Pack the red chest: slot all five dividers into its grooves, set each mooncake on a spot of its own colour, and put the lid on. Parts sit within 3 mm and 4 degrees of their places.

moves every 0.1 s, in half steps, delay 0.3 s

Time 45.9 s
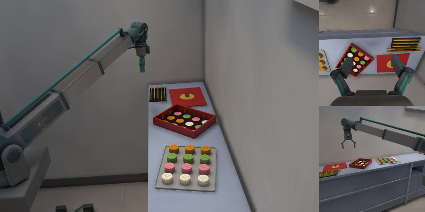C526 R468665712500600500497500600096e454615693

hold
B500504500
B500513500
B500527500
B500541500
B500552500
B500559500
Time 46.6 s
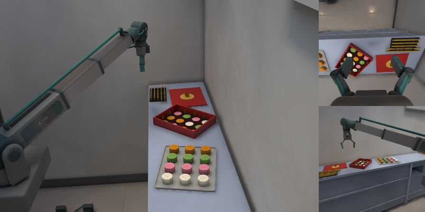C526 R468665717500600500497500600096e454615698

B500563501
B501565501
B501564500
B500559500
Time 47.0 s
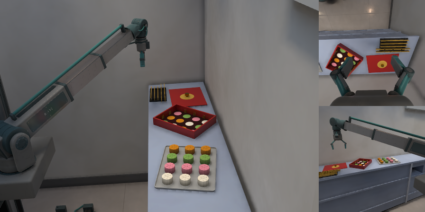C526 R468665741500600500497500600096e453615722

B500551500
B500541500
B500528500
B500514500
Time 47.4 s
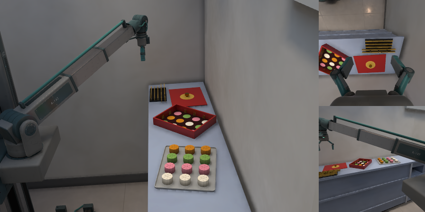C526 R467665769500600500497500600096e453615747

hold
hold
hold
hold
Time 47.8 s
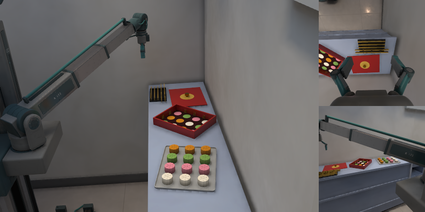C526 R467665774500600500497500600096e453615755

hold
hold
R509506500500488500460
R520512500500474500460
R540528499500456500460
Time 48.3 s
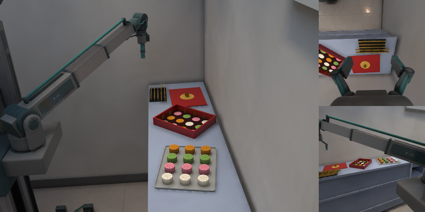C526 R467665774500600500497500600096e453615754

R558542498500440500460
R576560498500428500460
R585572498500420500460
R588582497500418500460
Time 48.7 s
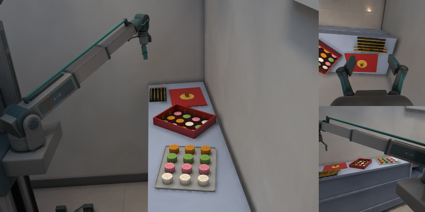C526 R471668774500600500478500598070e457618755

R582592499500416500469
R574600497500414500500
R563608498500414500500
R552610498500414500500
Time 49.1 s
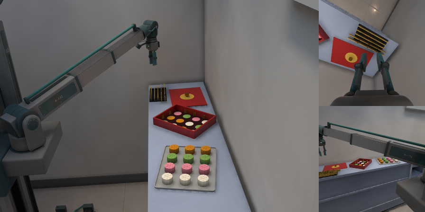C526 R485680773500600500439500580012e469629755

R541612497501416498500
R529604498501418498500
R518596500501420498500
R511580501500432500500
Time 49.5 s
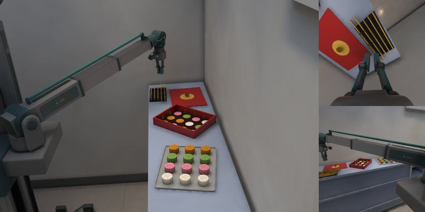C526 R494697773500600500410500544010e477644755

R504564500500446500500
R503544499500466500500
R500530500
R500516500
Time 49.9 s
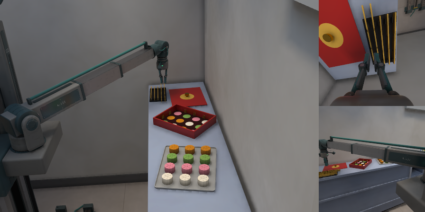C526 R496711773500600500400500507010e480656755

hold
R500504500
hold
hold
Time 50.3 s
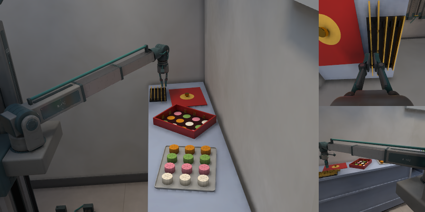C526 R496715773500600500400500499010e480659755

R503514504
R504526506
R504542506
R502550505
R499550502
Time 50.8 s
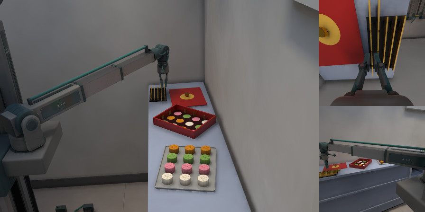C526 R496716773500600500400500499010e480661755

R500542500
R500530500
R500520500
R500512500
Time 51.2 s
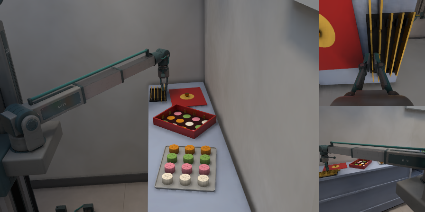C526 R497724774500600500400500499010e480668756

hold
hold
R500500500500500500490
hold
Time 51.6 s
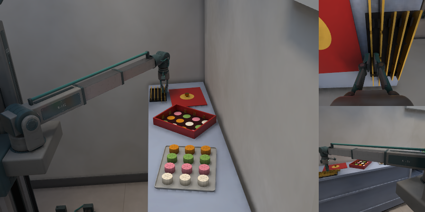C526 R497726774500600500400500499010e480670755

hold
hold
hold
hold
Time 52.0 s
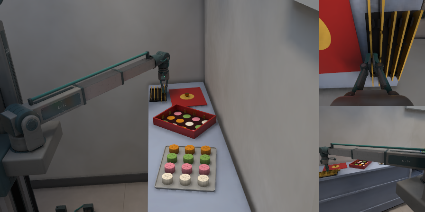C526 R497726774500600500400500499004e480670755

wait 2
R500484500
R500466496
R506442474500498500500
R510430445500494500500
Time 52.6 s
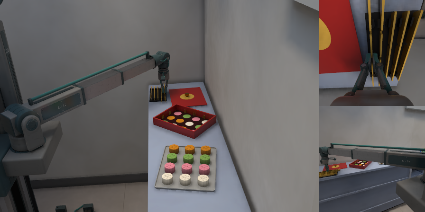C526 R497726774500600500400500499003e480670755

R518434409500488500500
R524446379500480500500
R526462360500474500500
R527472352500468500500
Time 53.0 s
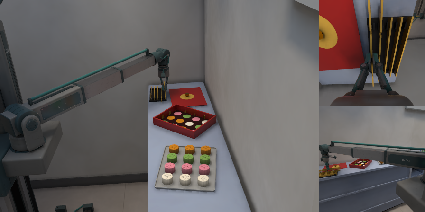C526 R498718770500600500400500498003e481661749

R529478348500464500500
R530482346498462499500
R530486346498462499500
R530488346498462499500
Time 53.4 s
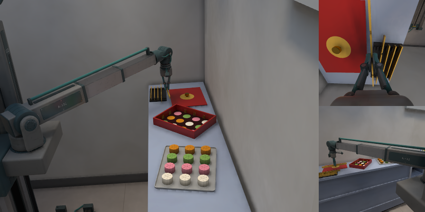C526 R502711745500600501402500481003e484656728

R530492346500462500500
R530494346500460500500
R530496346500460500500
R530498346500460500500
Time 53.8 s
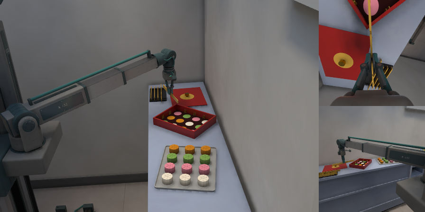C526 R506709724500600500407500464003e487655706

R528500345498462499500
R529502348498462499500
R527506353498464499500
R527510362500464500500
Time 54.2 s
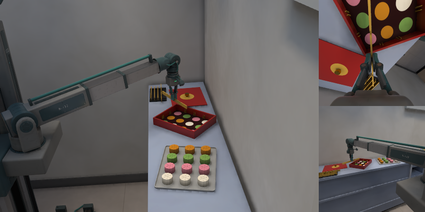C526 R511709700500600501417500445003e490655684

R522516382500470500500
R518520405500476500500
R512524437
R508524464498492499500
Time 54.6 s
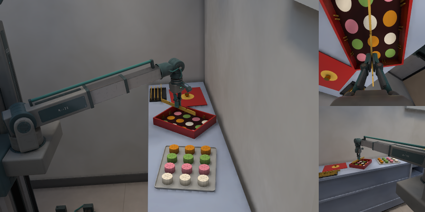C526 R515710678500600501429500429003e493656665

R504524482
R501522494
R501516498
R500510500
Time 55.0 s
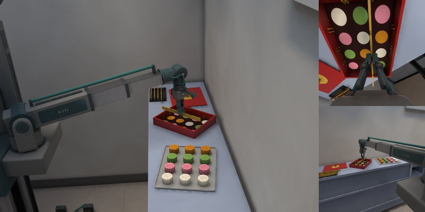C526 R517713667500600501435501424003e494659658

hold
hold
hold
hold
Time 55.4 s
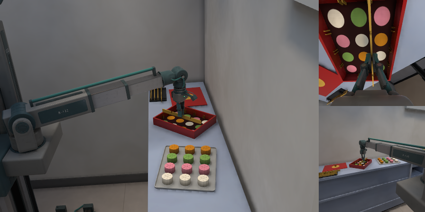C526 R518716667500600500436500423003e494661658

R499504502
R499508502
R499512502
R499514502
R500514500
R500516500
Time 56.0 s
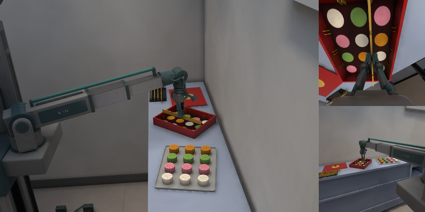C526 R517717667500600500436500423003e494662658

R500516500
R500516500
R500516500
R500516500
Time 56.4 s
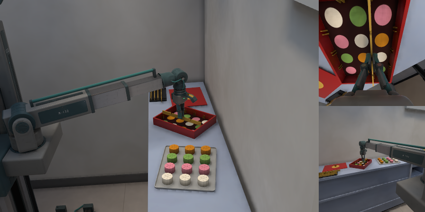C526 R517719667500600500436500423003e494664658

R500516500
R500514500
R500514500
R500514500
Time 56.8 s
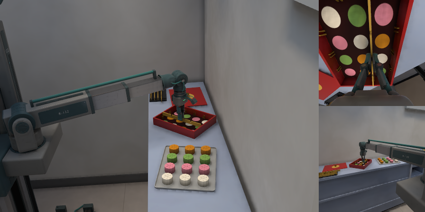C526 R517722667500600500436500423003e494666658

R500516500
R500516500
R500516500
R500516500
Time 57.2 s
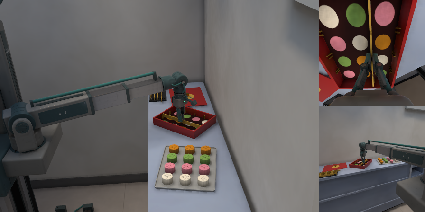C526 R517724667500600500436500423003e494668658

hold
hold
hold
hold
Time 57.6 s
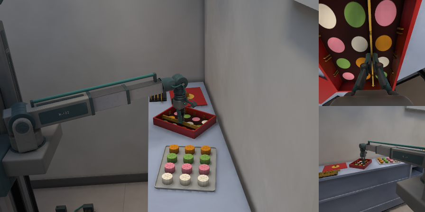C526 R517726667500600500436500423003e494670658

hold
R500502500500500500510
R500502500500500500504
hold
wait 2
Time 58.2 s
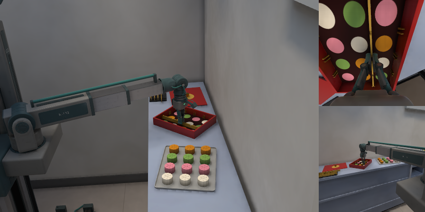C526 R517727667500600500436500423009e494670658

hold
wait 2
R500486500
R498470504
R494446517500502500500
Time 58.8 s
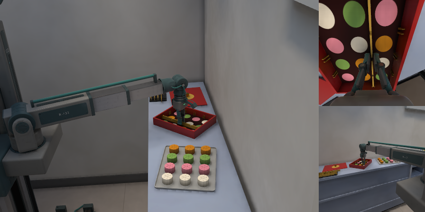C526 R517727667500600500436500423010e494670658

R489430537500506500500
R482434571500510500500
R476450604500518500500
R469468627500524500500
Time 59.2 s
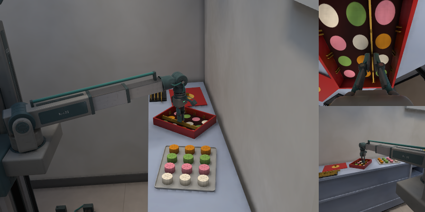C526 R516719670500600500434500424010e493665660

R467478637500530500500
R465484640499532502500
R465488640499534502500
R464492642500534500500
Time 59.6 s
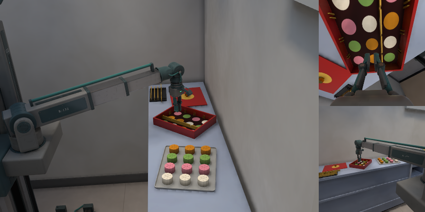C526 R513713686501600500427500432010e490659675

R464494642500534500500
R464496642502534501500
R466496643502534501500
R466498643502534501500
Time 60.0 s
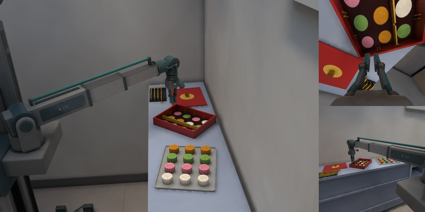C526 R506712711500600499414500448010e486657695

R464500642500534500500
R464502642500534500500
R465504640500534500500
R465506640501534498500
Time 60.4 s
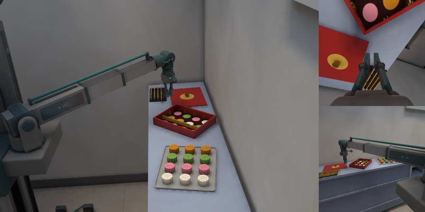C526 R502711731500600500407500463010e483657715

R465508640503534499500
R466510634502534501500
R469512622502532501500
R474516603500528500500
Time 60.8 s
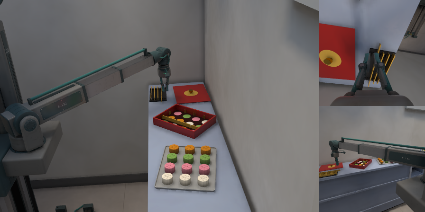C526 R496712753500600500402500480010e478657736

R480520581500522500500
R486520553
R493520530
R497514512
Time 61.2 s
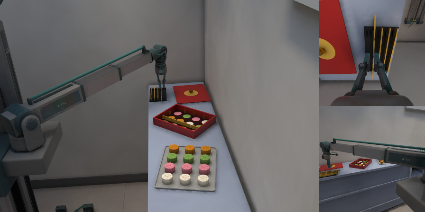C526 R492714770500600500400500496010e475659752

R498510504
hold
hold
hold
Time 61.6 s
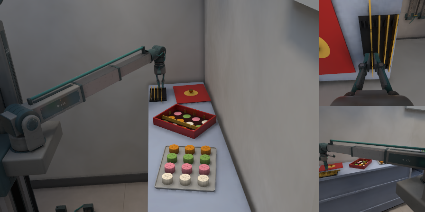C526 R491717774500600500400500499010e475661755

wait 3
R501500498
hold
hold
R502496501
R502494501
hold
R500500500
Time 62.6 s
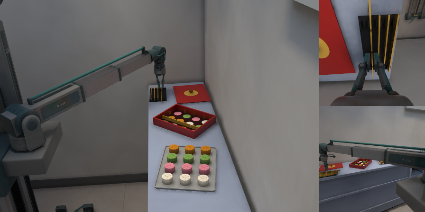C526 R491717774500600500400500499010e475662755

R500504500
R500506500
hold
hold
